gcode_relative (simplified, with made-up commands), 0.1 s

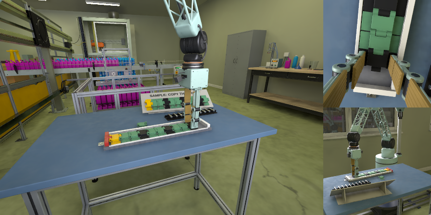R 434 -631 42, 0 0 -100, 100 1 0, 52. Camera -152 -304 324, 91 -29 -31, -31 -95 -3

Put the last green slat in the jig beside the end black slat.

G91 G1 X0.3 Y0.3 Z8.0 A0.0 B0.0 C0.0 S51.8
